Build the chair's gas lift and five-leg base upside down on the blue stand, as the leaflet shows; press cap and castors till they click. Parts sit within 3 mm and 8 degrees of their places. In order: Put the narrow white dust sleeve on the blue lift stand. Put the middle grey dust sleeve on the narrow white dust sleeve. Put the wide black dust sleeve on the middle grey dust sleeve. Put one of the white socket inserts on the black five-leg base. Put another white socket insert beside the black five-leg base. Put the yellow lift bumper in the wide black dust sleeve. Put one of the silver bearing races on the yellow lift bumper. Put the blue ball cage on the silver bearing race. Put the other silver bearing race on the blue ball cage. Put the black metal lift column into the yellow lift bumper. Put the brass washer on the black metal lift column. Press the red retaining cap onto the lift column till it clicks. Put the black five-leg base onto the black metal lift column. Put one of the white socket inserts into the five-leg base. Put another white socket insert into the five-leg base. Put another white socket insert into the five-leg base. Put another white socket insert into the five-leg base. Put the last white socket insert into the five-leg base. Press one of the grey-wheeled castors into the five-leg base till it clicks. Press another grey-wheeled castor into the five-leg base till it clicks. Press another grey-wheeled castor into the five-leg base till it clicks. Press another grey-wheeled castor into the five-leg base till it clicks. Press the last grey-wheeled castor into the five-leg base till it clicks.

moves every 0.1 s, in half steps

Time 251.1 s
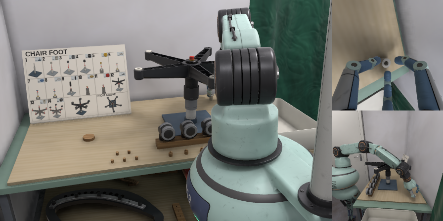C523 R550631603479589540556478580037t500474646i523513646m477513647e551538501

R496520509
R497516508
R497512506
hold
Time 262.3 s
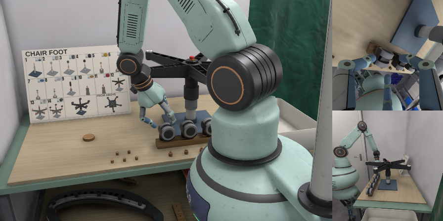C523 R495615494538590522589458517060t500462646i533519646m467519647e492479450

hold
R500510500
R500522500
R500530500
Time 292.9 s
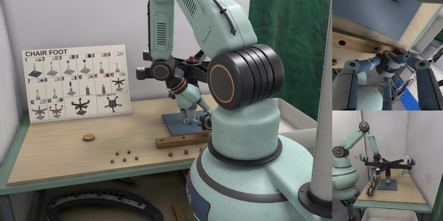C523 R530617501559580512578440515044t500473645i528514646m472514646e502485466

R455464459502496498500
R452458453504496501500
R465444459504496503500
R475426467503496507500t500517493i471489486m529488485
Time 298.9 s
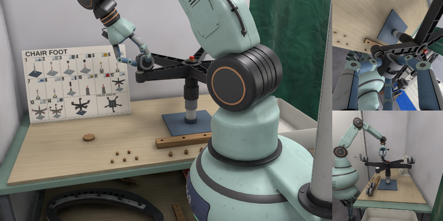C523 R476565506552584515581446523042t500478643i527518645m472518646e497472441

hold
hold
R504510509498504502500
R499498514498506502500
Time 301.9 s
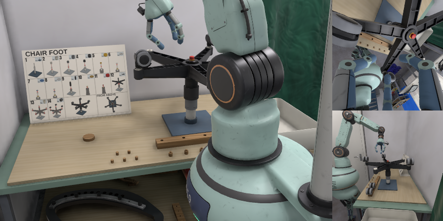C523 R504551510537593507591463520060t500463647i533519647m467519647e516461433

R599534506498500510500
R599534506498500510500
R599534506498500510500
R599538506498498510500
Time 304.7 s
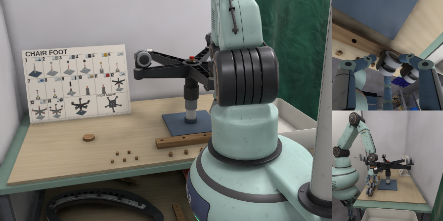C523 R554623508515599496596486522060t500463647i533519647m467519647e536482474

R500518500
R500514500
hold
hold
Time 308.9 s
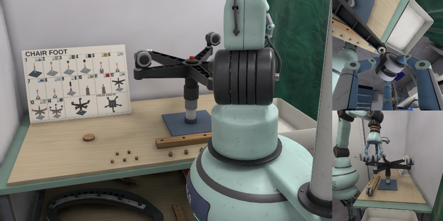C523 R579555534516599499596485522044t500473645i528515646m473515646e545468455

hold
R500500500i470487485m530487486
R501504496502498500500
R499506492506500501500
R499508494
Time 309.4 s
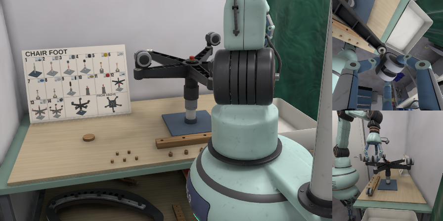C523 R579556534516599501596484522044t500473645i528515646m473515646e545467454

R500508498
R502510500
R500510500
R500510500
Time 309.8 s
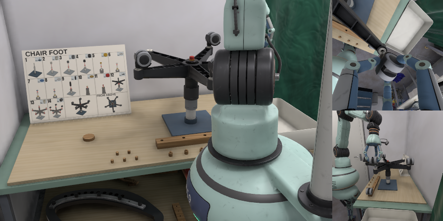C523 R579558533516599501596484522044t500473645i528515646m473515646e545467454

R500510500
R500510500
R500510500
R500510500
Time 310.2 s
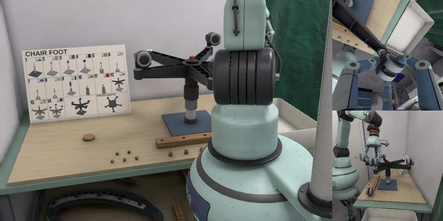C523 R579560533516599501596484522044t500473645i528515646m473515646e545468454

R500510500
R500510500
R500510500
R500508500
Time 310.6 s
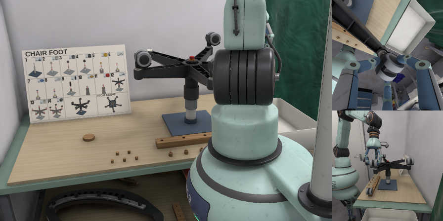C523 R579563533516599501596484522044t500473645i528515646m473515646e546468455

R500508500t500518493i469488485m530488486
R498510500
R498510500
R500508500
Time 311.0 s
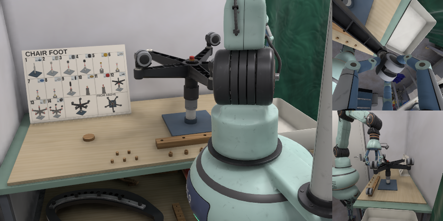C523 R579565533516599501596484522044t500474645i528516646m473516646e546468456

hold
R500500500
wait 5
Rt500518492i468486483m532487484
R500504500t500525488i460481475m540482476
R500508500t500526486i459481473m541481474
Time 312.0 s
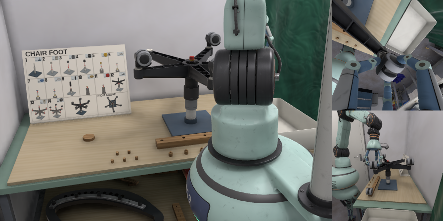C523 R579565533516599501596484522043t500475645i527516646m473516646e546469456

R500510500
R502514500t500525487m541481474
R502516500
R500520500
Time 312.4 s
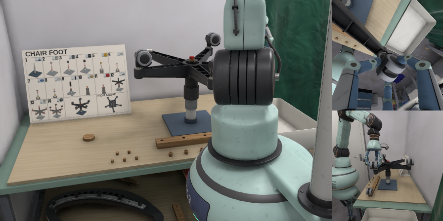C523 R579566533516599502596484522043t500476644i527517646m473517646e546469456

R500522500
R500524500t500525487i462477475m539476475
R502526500
R502530498
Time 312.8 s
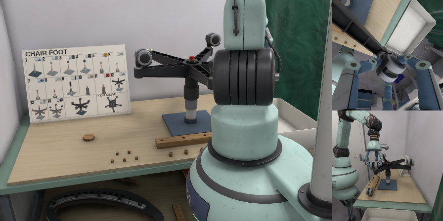C523 R579566534516599502596484522042t500476644i528517646m473517646e546469456

hold
R502530500
R502530500
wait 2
R502516500
R502496500
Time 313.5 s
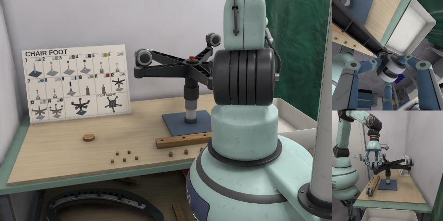C523 R579566533516599502596484522042t500477644i528517646m473516646e546469456

R502490500
R500490500t500524488i464480479m535480479
R500492498t500512495i482490493m517491493
Rt500500499i500501500m500501500
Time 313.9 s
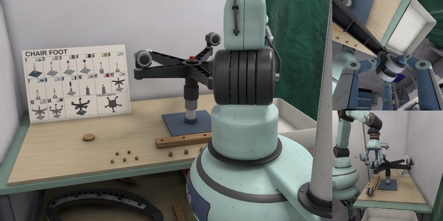C523 R579564533516599501596484522043t500475645i528516646m473515646e546468456

Rt500498499i502502500m498502500
Rt500497499i503503500m497503500
Rt500493501i504504500m495504500
Rt500490502i505504500
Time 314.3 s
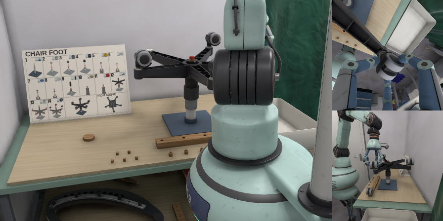C523 R579564533516599501596484522052t500470644i532518646m469518646e546468456

Rt500492502i502501500m498502500
Ri500499500
R498484502
R494464501
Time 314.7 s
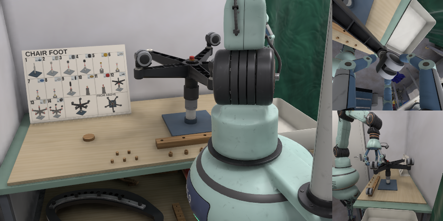C523 R579563534516599501596484522060t500463646i534519646m467520646e545468455

R487454496502500500500
R479454490504498501500m500499500
R466470476506498501500
R453492459508498501500
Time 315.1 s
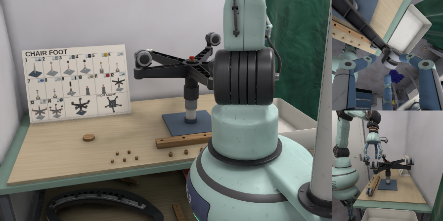C523 R574554531515599504596484523060t500463646i533519646m467519646e542464448

R452518449508498501500
R459542446510498502500
R473566446510500502500
R489582449510500502500
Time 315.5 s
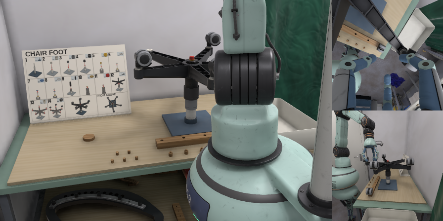C523 R565563519514598512596483522060t500462646i533519646m467519646e538460437

R500594455509498504500
R509602463509498504500
R515604474508500503500
R519604485508500503500
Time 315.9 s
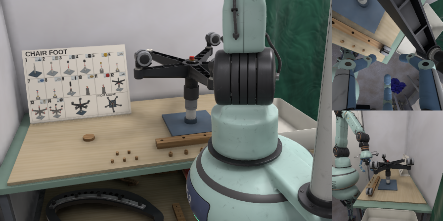C523 R567584511512598518596484522060t500462646i533519646m467519646e540461441

R521600494506500503500
R524596502506502503500
R521582508506500503500
R517570507504500503500
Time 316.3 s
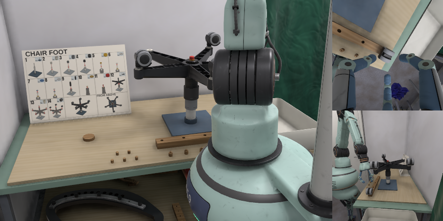C523 R571605511510597522597486521060t500462646i533519646m467519646e547469457

R513556506
R507544505502500500500
R502526502
hold
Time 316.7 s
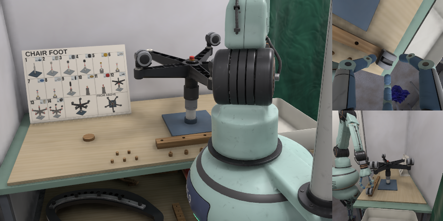C523 R573615512509597523597486520060t500462646i533519646m467519646e551475465

hold
hold
hold
R500512502500498500500
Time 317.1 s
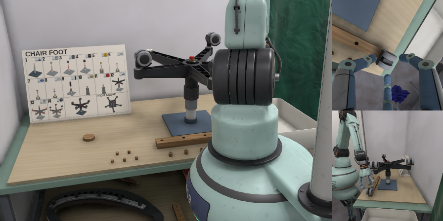C523 R573615512509597523597486520060t500462646i533519646m467519646e551475465

R500524502500496500500
R500530500
R502530500500498500500
R500528500502498500500
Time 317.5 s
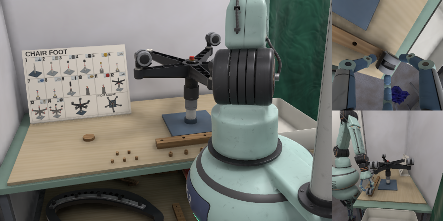C523 R573621512509597522596486522060t500462646i533519646m467519646e553479469

R500524500e507516516
R502520498
R502514500
hold
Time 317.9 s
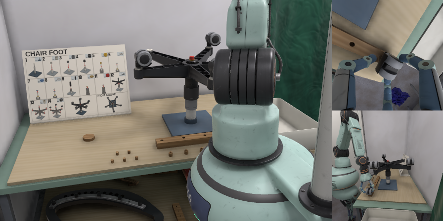C523 R573625512509597522596486523060t500462646i533519646m467519646e554482472

hold
hold
Rt500505500i496498500m504498500
hold
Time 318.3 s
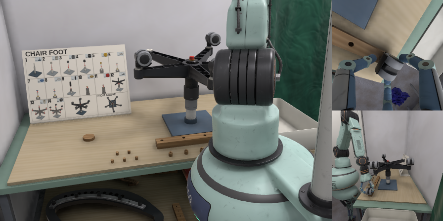C523 R574625512508597522596486523059t500463646i533519646m468518646e554482472

Ri496498500m504498500
Rt500505500i496498500m504498500
Ri500501500m500501500
Rt500504500i500501500
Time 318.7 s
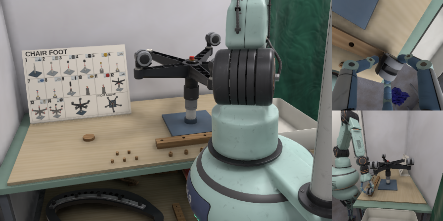C523 R573625512509597522596486523050t500470646i530517647m470517647e554482472

Rt500504500
Rt500504500
Rt500501500i498499500m502499500
Rt500508497i488493496m512493496
Rt500516493i477487491m522487491
Rt500521490i472484487m528484487
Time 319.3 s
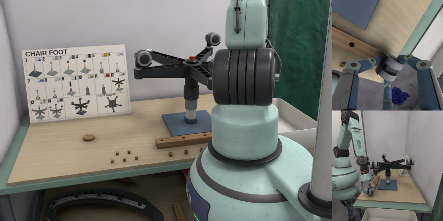C523 R573625512508597522596486523046t500473646i529516646m471516646e554482472

hold
Ri474486488m527486488
hold
hold
R500486500
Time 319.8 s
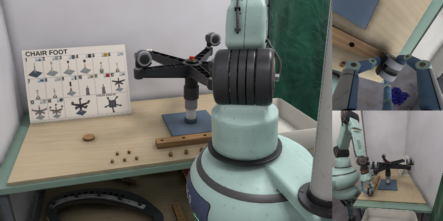C523 R573626512508597522596486523044t500474645i528515646m471516646e554482472

R500472500
R498464500
R496462501e489472474
R489454502
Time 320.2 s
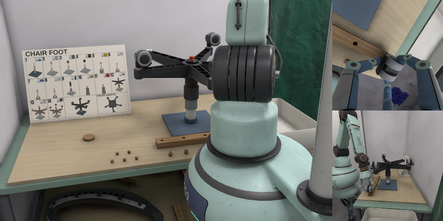C523 R573619512509597524596485523044t500474645i528515646m472516646e553477468

R480442498
R468424496
R450410495498500498500
R444408496
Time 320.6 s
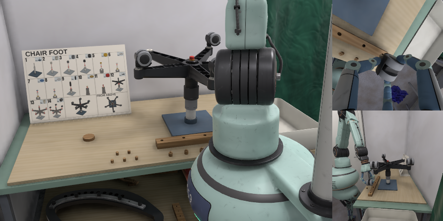C523 R566604512509597524596485523044t500474645i528515646m472516646e545468456

R449410503500502498500
R450410509
R447410515
R443410520500500500500
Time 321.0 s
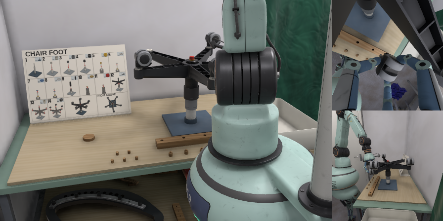C523 R555584514510596524596484522044t500474645i528515646m472516646e536461440

R444414530500500498500
R446416541
R446424551498500500500
R443430559498500500500
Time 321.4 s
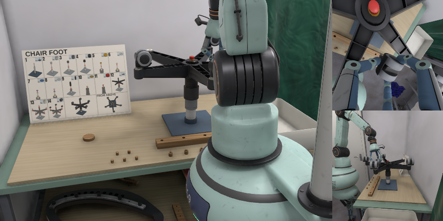C523 R543566523511596524596483522044t500474645i528515646m472516646e531459434

R438438560498500500500
R436444562
R431452567500500500500
R427464568
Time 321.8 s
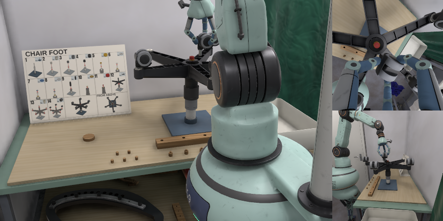C523 R528553536512597523596483522044t500474645i528515646m472516646e527462441

R422476569500500500500t500519492i474487488m527486487
R418486571
R419496569
R418500571
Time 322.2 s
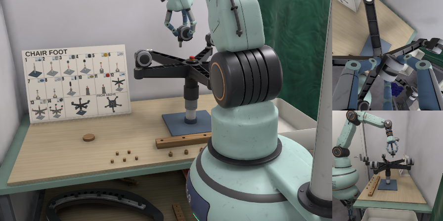C523 R510550551513597522596483522044t500475645i528515646m472516646e521469454

R418500571
R419500569
R425500564
R430498561
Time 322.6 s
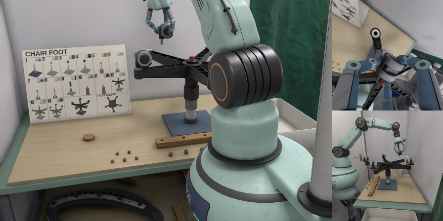C523 R493550566512597522596483522044t500475645i528516646m472516646e512483470

R440502552
R452510542
R471520527
R488526512502502500500
